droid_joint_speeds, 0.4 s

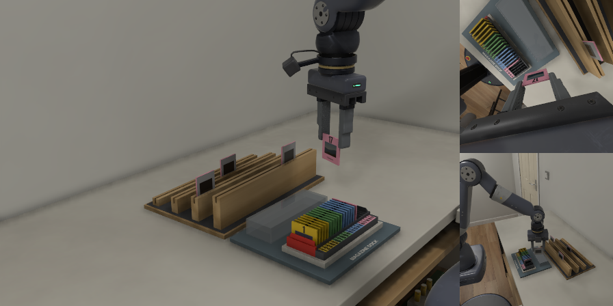R joints 9 33 90 0 57 -88, 497 -70 163, 0 0 -100, 98 -20 0, 49. Torso joints 540. Base. Camera -107 641 458, 75 -58 -33, -62 -78 -3

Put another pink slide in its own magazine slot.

[-0.05, -0.11, 0.45, 0.01, -0.33, -0.60, 0.60, 0.000, 0.000, 0.000, 0.000]
